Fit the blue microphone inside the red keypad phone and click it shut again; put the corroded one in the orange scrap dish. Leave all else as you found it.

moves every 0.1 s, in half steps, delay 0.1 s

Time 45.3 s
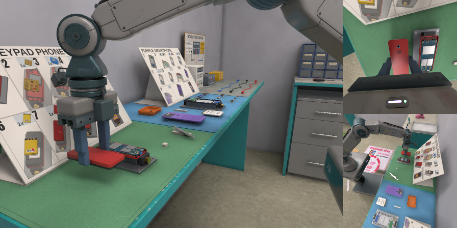C515 R462553360500600500546500589046e546468365

R540502579500500500500
R537514567
R523522540
R510526518
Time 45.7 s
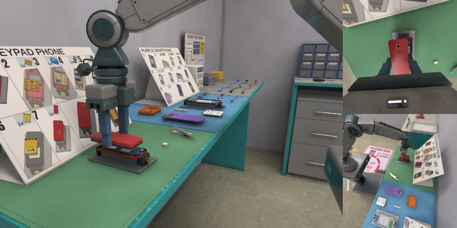C515 R470551375500600500546500589046e553462371

R501518504
hold
hold
R502500499
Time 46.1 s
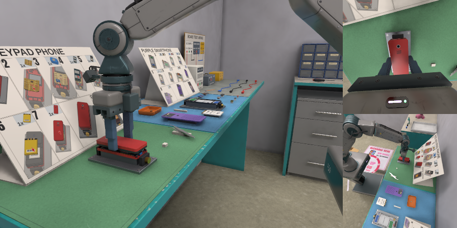C515 R471555377500600500546500589046e552462373

hold
R500504500
R500506500
R500510500
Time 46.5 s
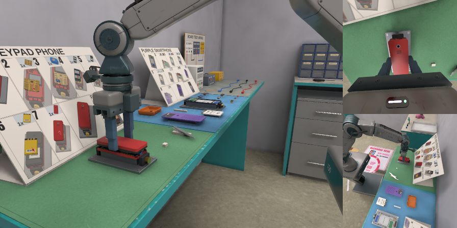C515 R471555377500600500546500589046e552462373

R500510500
R500510500
R500510500
R500514500
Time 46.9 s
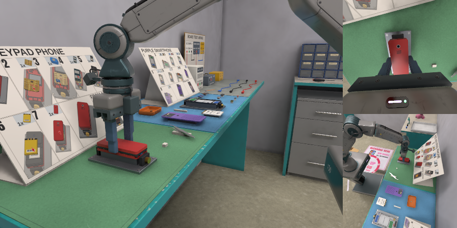C515 R471556377500600500546500589046e552462373

R500518500
R500522500
R500526500
R500528500
R500532500
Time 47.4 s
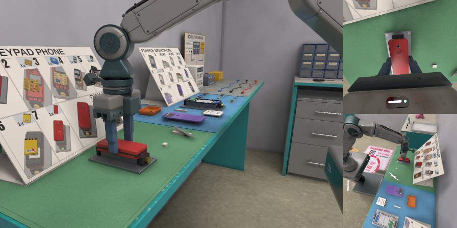C515 R471557377500600500546500589046e551463373

R497502499
R500502500
hold
hold
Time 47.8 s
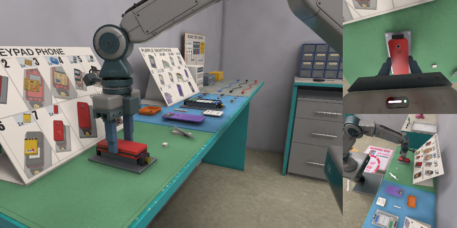C515 R471557377500600500546500589046e552463373

hold
hold
R500502500500500500520
hold
hold
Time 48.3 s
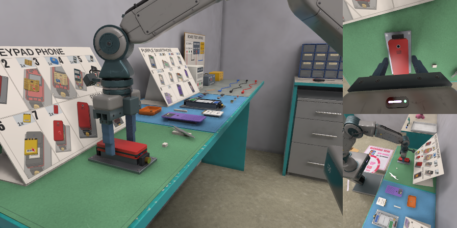C515 R471557377500600500546500589066e552463373

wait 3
R500484500
R502464499
R506434498
R511416495500500500524
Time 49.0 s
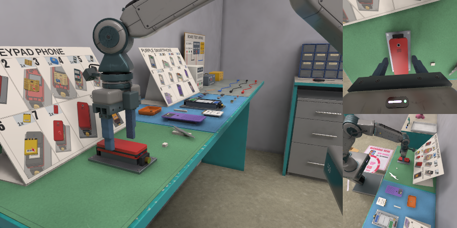C515 R471552377500600500546500589066e553462372

R520408491
R525414487
R524434488
R518456490
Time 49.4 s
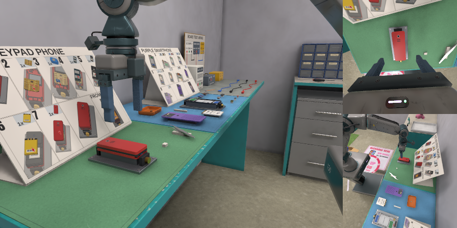C515 R475534375500600500546500589090e560454371

R508480494
hold
R500500500
hold
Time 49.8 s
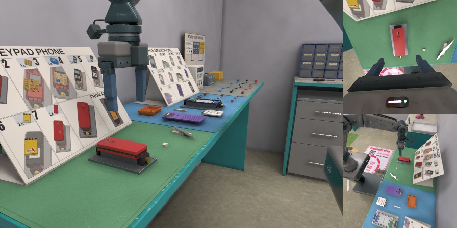C515 R477531374500600500546500589090e563452370

hold
hold
hold
hold
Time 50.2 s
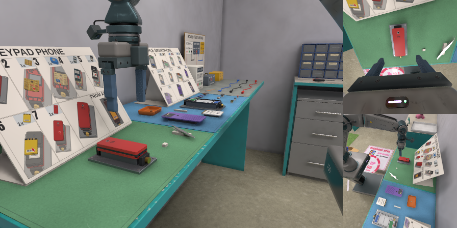C515 R477531374500600500546500589090e563452370

hold
hold
hold
hold
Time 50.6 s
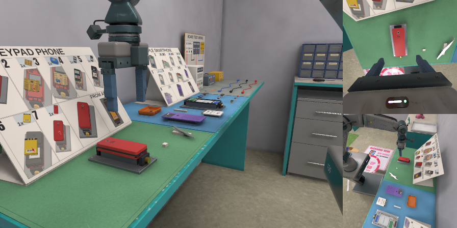C515 R477531374500600500546500589090e563452370

done
